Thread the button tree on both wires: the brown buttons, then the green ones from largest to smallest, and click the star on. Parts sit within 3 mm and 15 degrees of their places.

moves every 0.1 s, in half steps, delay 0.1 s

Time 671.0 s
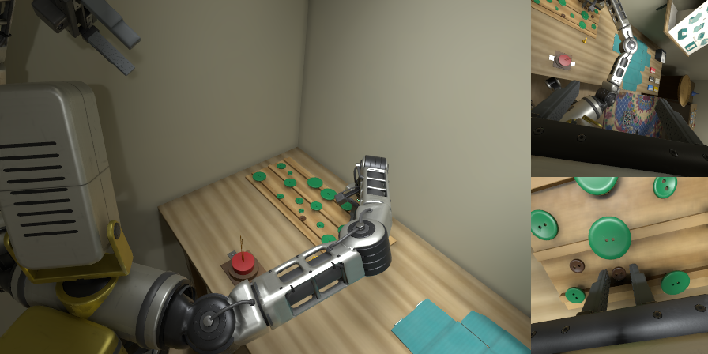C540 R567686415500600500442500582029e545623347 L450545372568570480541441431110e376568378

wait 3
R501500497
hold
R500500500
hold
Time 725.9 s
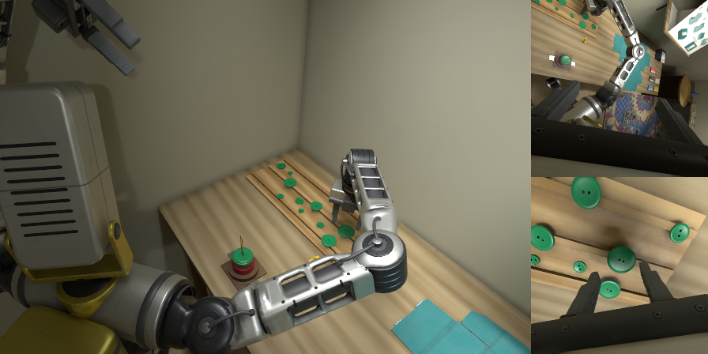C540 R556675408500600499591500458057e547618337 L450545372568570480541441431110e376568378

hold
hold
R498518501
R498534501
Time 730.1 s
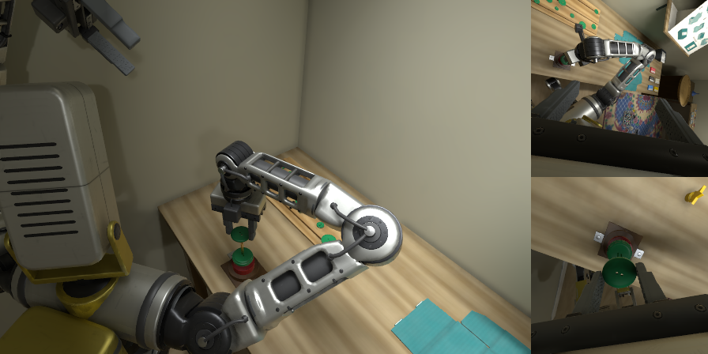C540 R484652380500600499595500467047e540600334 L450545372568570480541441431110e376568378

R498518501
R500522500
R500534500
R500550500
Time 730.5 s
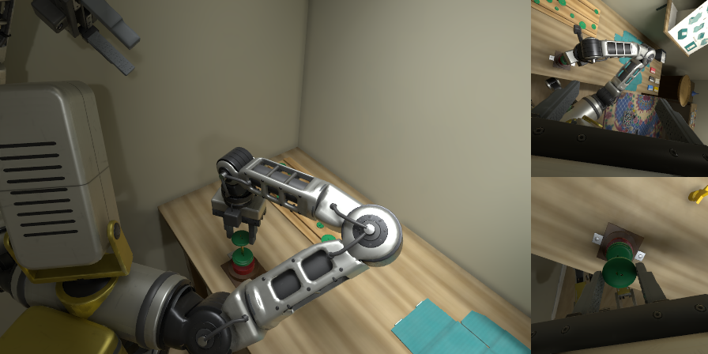C540 R484656380500600499594500467047e540600335 L450545372568570480541441431110e376568378

R502558499
R500554500
R500540500
R500524500
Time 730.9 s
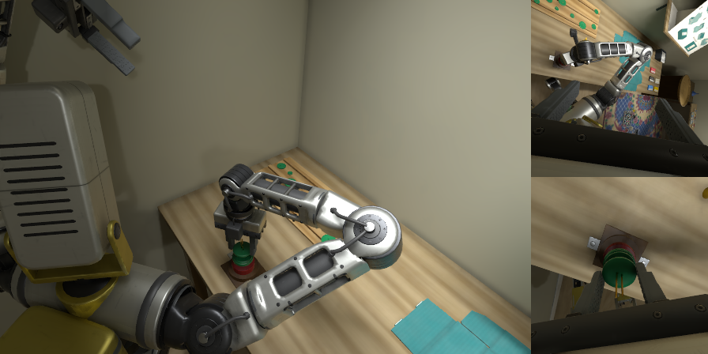C540 R484668380500600499594500467047e542604337 L450545372568570480541441431110e376568378

hold
R500502500
hold
hold
R500500500500500500510
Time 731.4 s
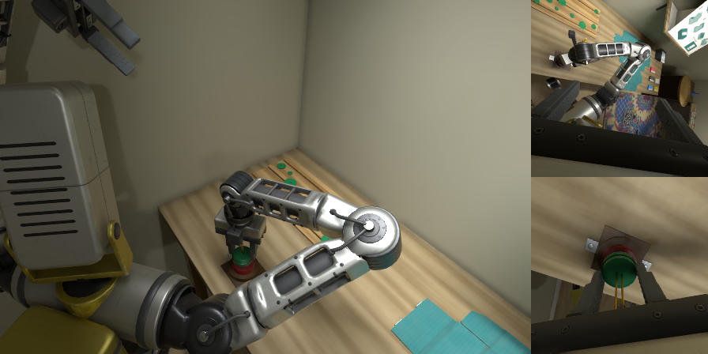C540 R484671380500600499594500467047e542605338 L450545372568570480541441431110e376568378

R500500500500500500505
hold
hold
R500482500
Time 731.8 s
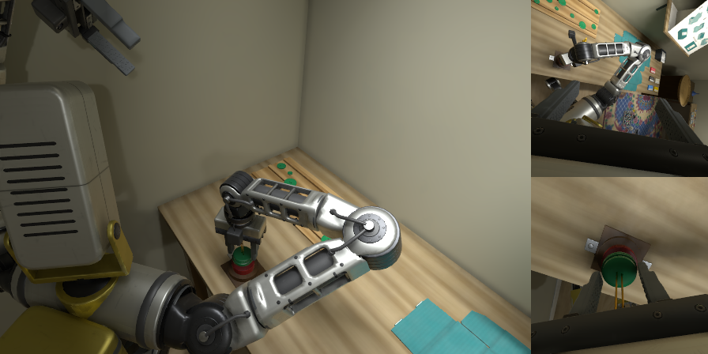C540 R484671380500600499594500467052e542605338 L450545372568570480541441431110e376568378

R500452500e494480485
R500424500e491472480
R500408500e489470481
R508414518500502500500e486474492
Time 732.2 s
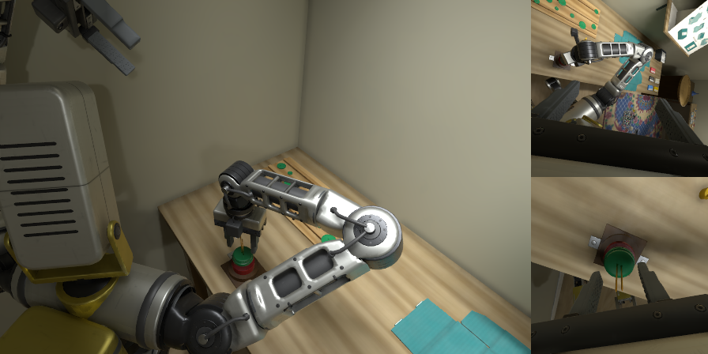C540 R484662380500600500594500467052e541602335 L450545372568570480541441431110e376568378

R522436550502506499500
R533466578503510498500
R540494590505514497500
R542514594507518496500
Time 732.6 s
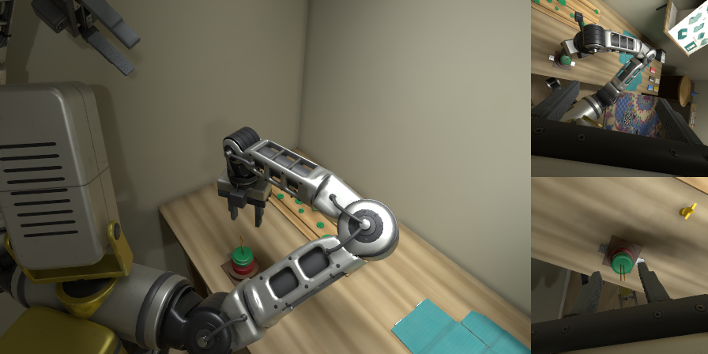C540 R488648389500600501593500463052e538598337 L450545372568570480541441431110e376568378

R543526595509522495500e486502540
R542534594510524494500e483502542
R542538594510524494500
R542538594510524494500
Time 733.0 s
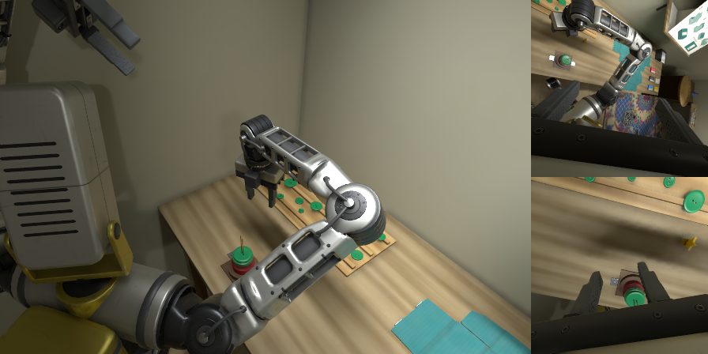C540 R497652409504600506586500449052e535598346 L450545372568571480541441431110e376568378

R542538594509524492500
R541538592509526492500
R541540592509526492500
R541540592509524492500
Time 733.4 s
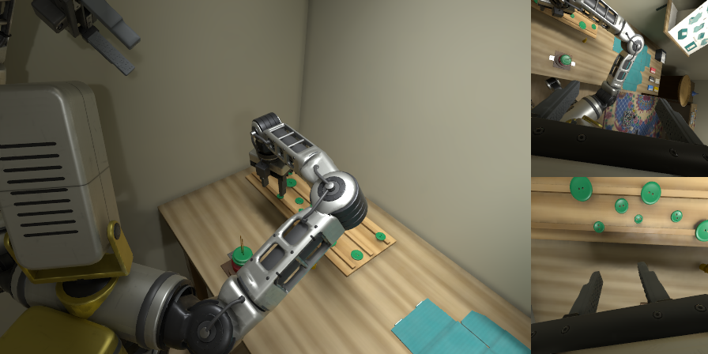C540 R506660429510599511575499434052e530602357 L450545372568570480541441431110e376568378

R541538592509522492500
R540536586508518493500
R536534579506516494500
R530532568504512495500
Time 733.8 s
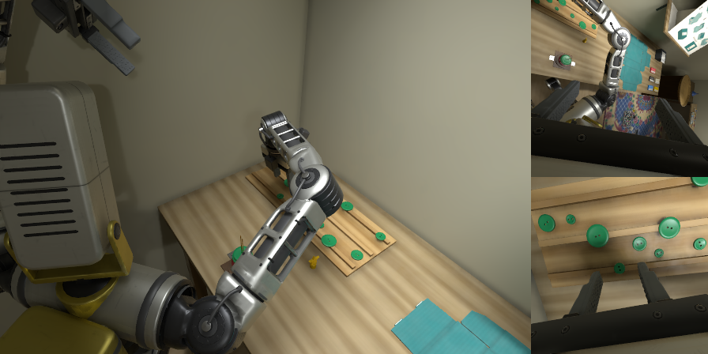C540 R515667448517598514564500423052e522609370 L450545372568571480541441431110e376568378

R526530557504510495500
R520528544
R513526532502502496500
R506518519
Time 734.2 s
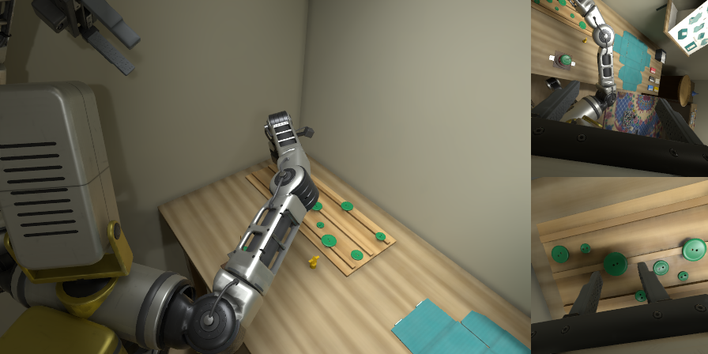C540 R520673460520597514558500418052e513618380 L450545372568571480541441431110e376568378

R502508508
hold
hold
R501518502500502500500
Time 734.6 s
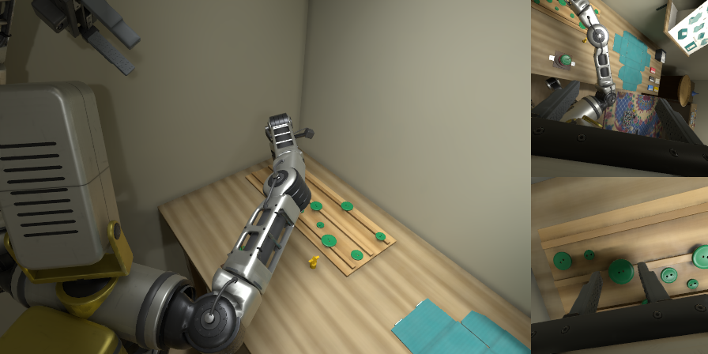C540 R521676463521597515558500418052e510620383 L450545372568570480541441431110e376568378

R501534502
R500536500
R500526500
hold
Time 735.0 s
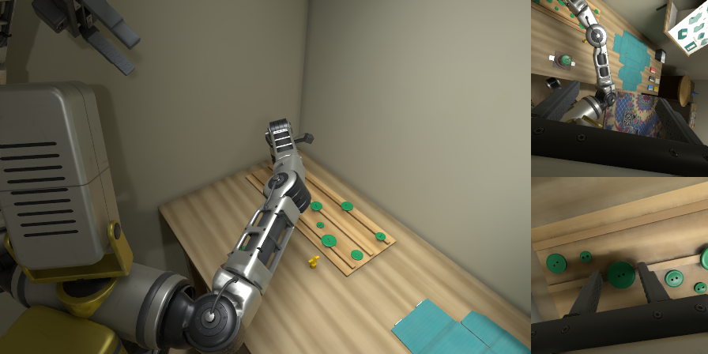C540 R521681463521597514557500418052e511623383 L450545372568570480541441431110e376568378

R500504500
R500500500
hold
R500500500500500500486
hold
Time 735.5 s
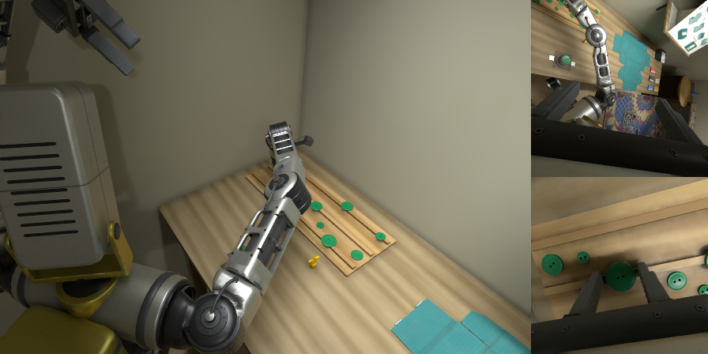C540 R521683463521597515557500418052e511623383 L450545372568570480541441431110e376568378

hold
hold
R500496500500500500494
R499476498500498500500
R498454492500494500500
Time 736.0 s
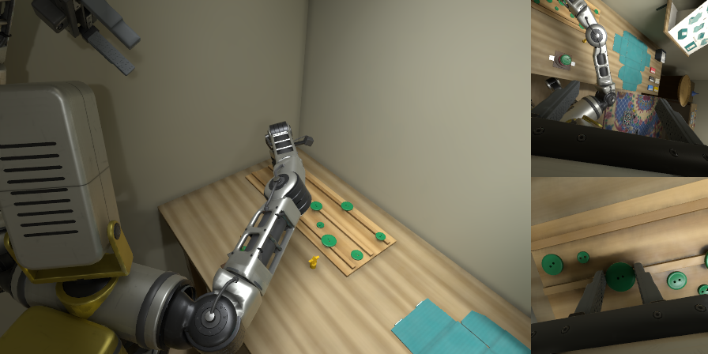C540 R521683463521597514557500418042e511623383 L450545372568570480541441431110e376568378

R487442473500474500500e535446464
R477440451500454500500e559434441
R470450434498438501500e569442424
R466462428498428501500
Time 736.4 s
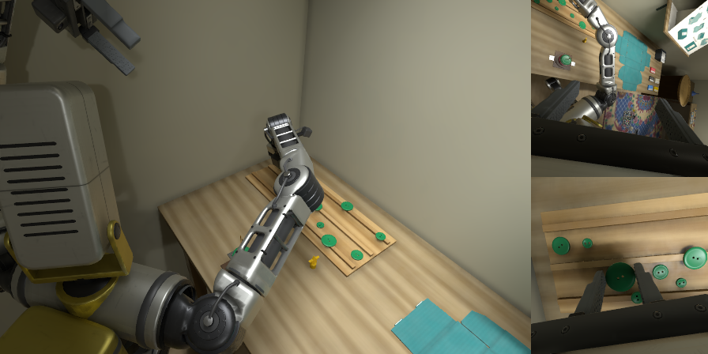C540 R519671457519596519571500430042e518613376 L450545372568570480541441431110e376568378

R463470427498422501500
R465472430499422503500
R467476434498422501500
R469478437498422501500
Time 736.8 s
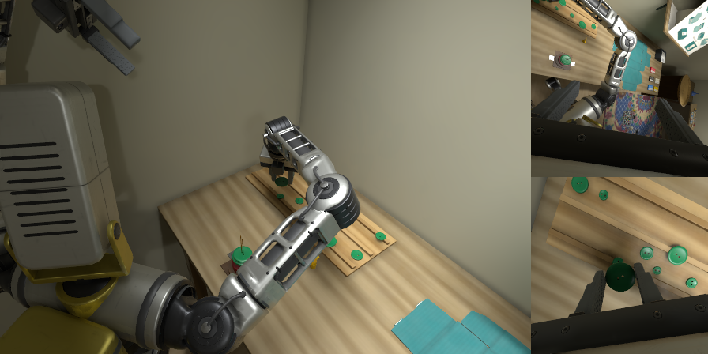C540 R511664442506597526597500478042e532607360 L450545372568570480541441431110e376568378

R467478438498422501500
R470478439500422500500
R470476439500422500500e522506462
R470476439498424501500e518504467
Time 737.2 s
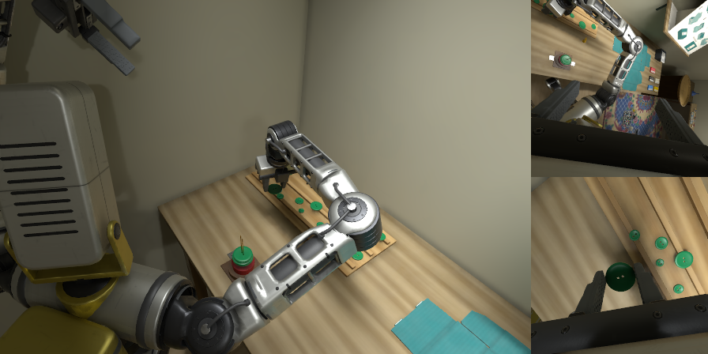C540 R504659428491597524594499535042e539610350 L450545372568570480541441431110e376568378

R472478438498424501500e515506473
R472480438498422501500
R471478436500422500500
R471476434500422500500
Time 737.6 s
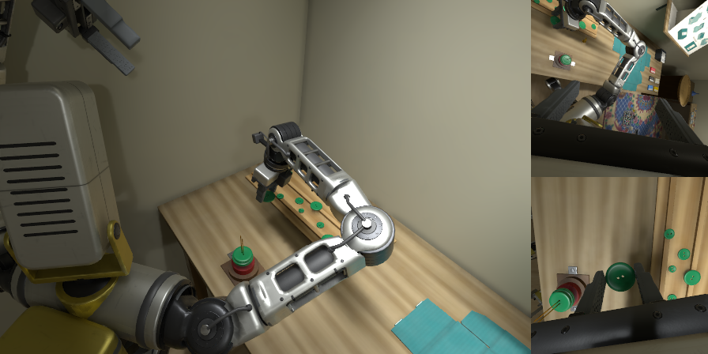C540 R498654415479597516560500580042e543611343 L450545372568570480541441431110e376568378

R471476429498422501500
R467480427498424501500
R466488420500426500500e504498486
R465494419500430500500e504498484
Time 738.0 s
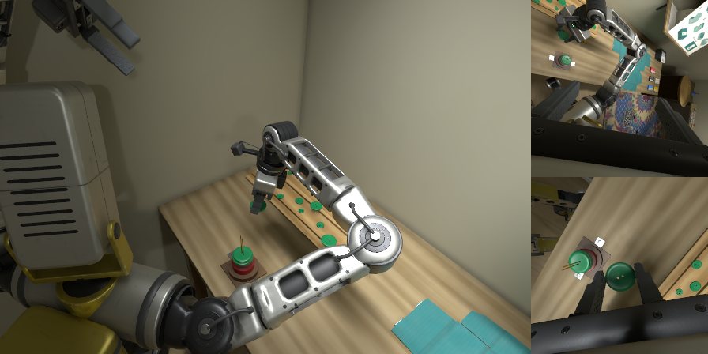C540 R492649400474597502506500600042e545612340 L450545372568570480541441431110e376568378

R469502426500444500500e504502486
R474508439498458501500e504504491
R479508452498474501500
R485508465500486500500
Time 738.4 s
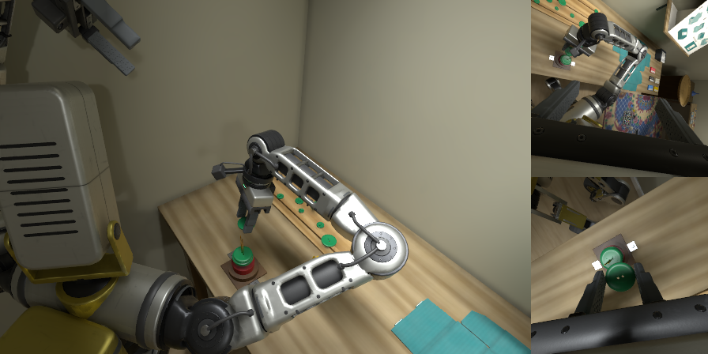C540 R485649384476597491464499593042e546613337 L450545372568571480541441431110e376568378

R494504481500494500500
R499502494
hold
R498500501
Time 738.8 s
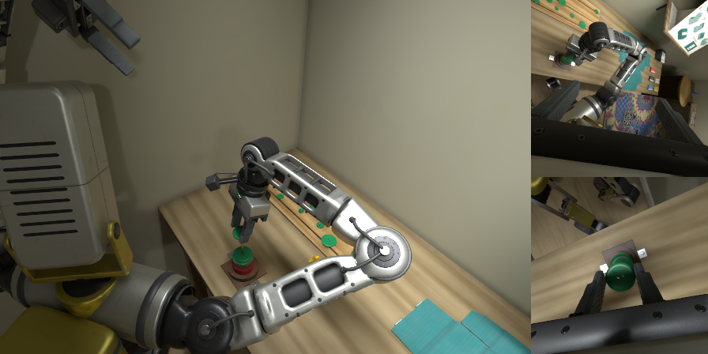C540 R483650379476597489457500591042e546613335 L450545372568570480541441431110e376568378

hold
R498506501
R498512501500502500500
R500516500
R500516500
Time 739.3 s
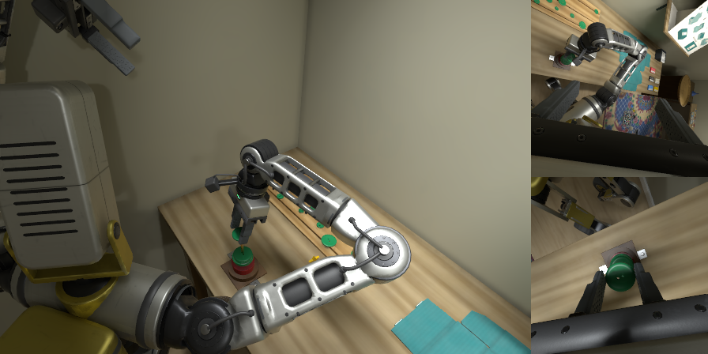C540 R483652379476597489458500591042e546614336 L450545372568570480541441431110e376568378

R500518500
R500520500
R500530500
R500544500
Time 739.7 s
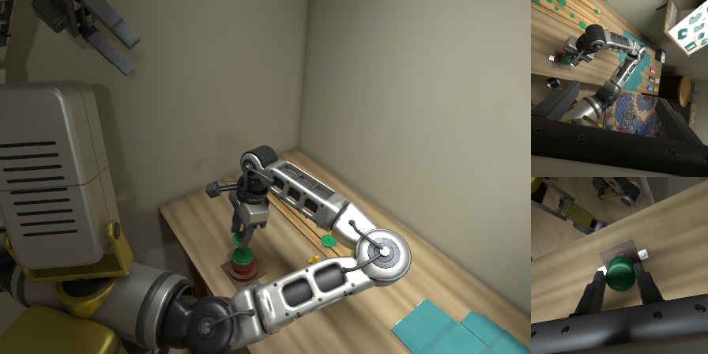C540 R483656379476597489458500591042e547615336 L450545372568570480541441431110e376568378

R500552500
R500552500
R500540500e502506496
R500524500e501502497
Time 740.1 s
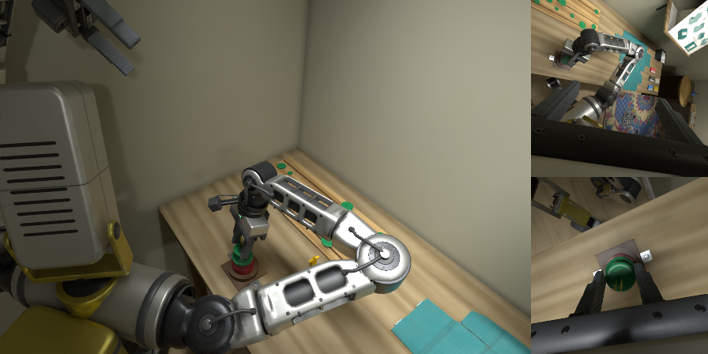C540 R483667379476597489458500591042e548620336 L450545372568570480541441431110e376568378

hold
R500502500
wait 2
R500500500500500500510
hold
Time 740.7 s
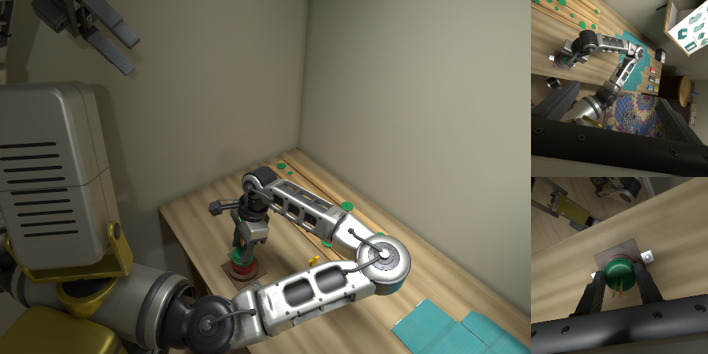C540 R483669379476597490458500591042e548620335 L450545372568570480541441431110e376568378

hold
hold
R500484500
R500452500
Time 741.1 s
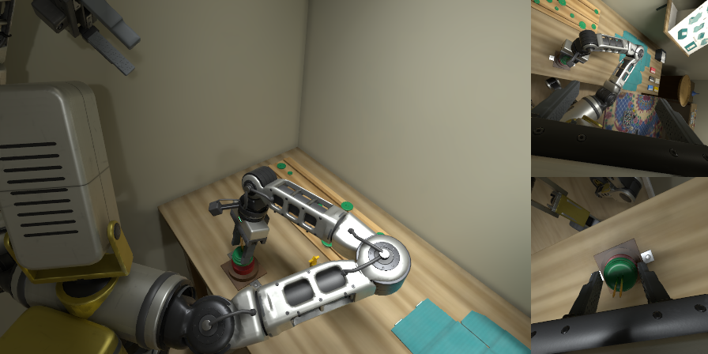C540 R483669379476597490458500591052e548620335 L450545372568570480541441431110e376568378

R503420501
R508402502
R528414509501500497500
R566448522501502495500e500490484
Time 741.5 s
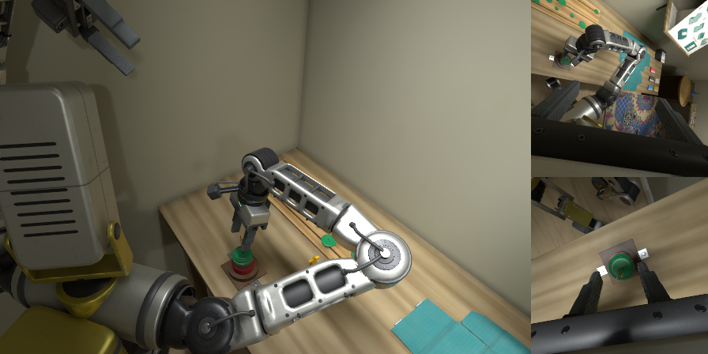C540 R484654379476597490458500591052e547615335 L450545372568570480541441431110e376568378

R595486533502504492500e508506477
R606518536503504489500e512520477
R603540536505504485500e511526480
R599554533505504485500e511528482
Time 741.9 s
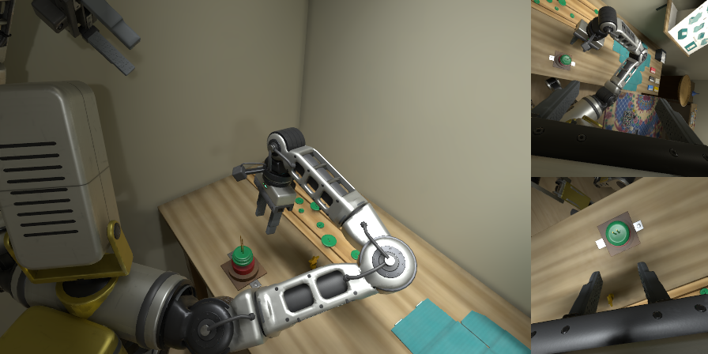C540 R501649386481598492460500592052e548616331 L450545372568570480541441431110e376568378

R597560532505504485500e510528485
R595564533507504484500e508526486
R592562533505504485500e506520490
R586558529505504488500e504518495
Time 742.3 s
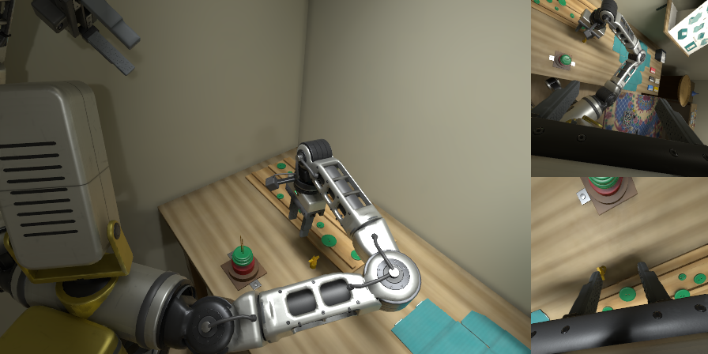C540 R522661393491600497463500593052e550622328 L450545372568570480541441431110e376568378

R575554526505502488500
R563548522504502491500
R548540516501502495500
R535532512
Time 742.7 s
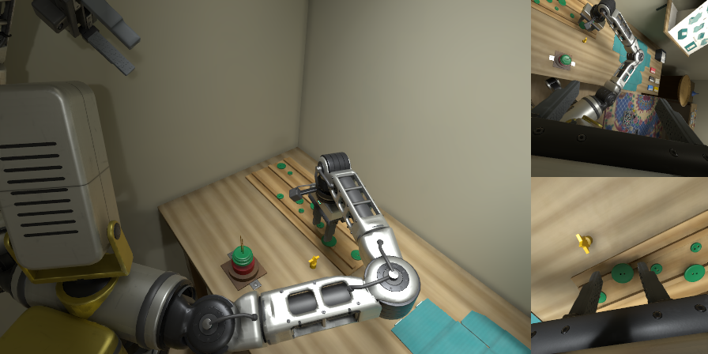C540 R538672398499600499465500594052e551625328 L450545372568570480541441431110e376568378

R523522508501500497500
R509510504
hold
hold
